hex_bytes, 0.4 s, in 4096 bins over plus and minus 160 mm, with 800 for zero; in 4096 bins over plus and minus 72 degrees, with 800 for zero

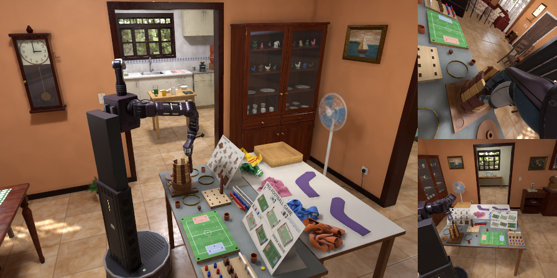R -152 879 1840, 6 100 -2, -53 1 -85, 3, tips 15 34 104, 18 51 104, 3 49 102, -9 34 56, -18 33 50. Base. Camera 1127, -1 38 93, 100 2 0

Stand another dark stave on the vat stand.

7538B98858068017D4FFF800800800800800800800800800800800800800800800800800800
